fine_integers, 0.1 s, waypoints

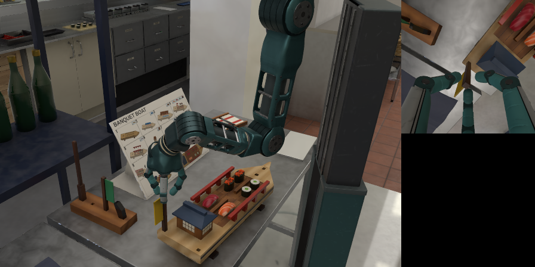R 360 142 202, 4 -4 -100, -93 37 -6, 29, tips 0 -23 152, 20 12 152, -20 11 152. Base. Camera 165 970 831, 11 -88 -46, -99 -13 2
36009,14172,20152,-17564,25904,-961,2905,0,-2255,15195,1995,1152,15193,-1982,1144,15206,0,0,0

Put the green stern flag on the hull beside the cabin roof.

36259,13993,22546,-17652,25933,-1141,2868,0,-2209,15194,2029,1214,15192,-1971,1113,15241,14,0,-5
